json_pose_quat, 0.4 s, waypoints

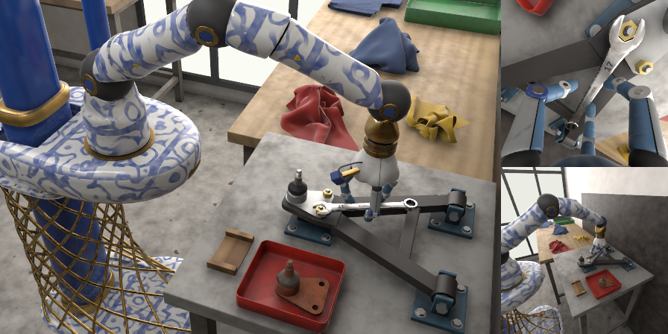R 634 -2 73, -1 0 -100, -33 94 0, 49, tips 0 -21 145, 28 25 147, -27 29 147. Base. Camera 691 -813 801, -28 73 -62, 93 36 0
{"arm": {"position": [0.634, -0.002, 0.073], "rotation": [0.004, 0.168, -0.986, 0.001], "gripper": 0.049, "thumb": [0.000, -0.021, 0.145], "index": [0.028, 0.025, 0.147], "middle": [-0.027, 0.029, 0.147]}, "base": [0.000, 0.000, 0.000]}

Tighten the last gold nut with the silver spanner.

{"arm": {"position": [0.641, -0.037, 0.073], "rotation": [0.003, 0.061, -0.998, 0.006], "gripper": 0.037, "index": [0.025, 0.014, 0.146], "middle": [-0.027, 0.014, 0.147]}}
